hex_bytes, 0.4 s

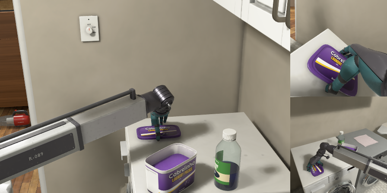R 29 797 1488, 1 100 -1, -10 1 100, 93, tips 16 -18 118, 21 106 118, 4 116 119, -13 106 118, -28 99 100. Camera 806, -1 39 92, 100 2 0

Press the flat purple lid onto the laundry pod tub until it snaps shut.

7FF7F379B8008007FF0007F18098008008008007FD8097F3800800800800800800
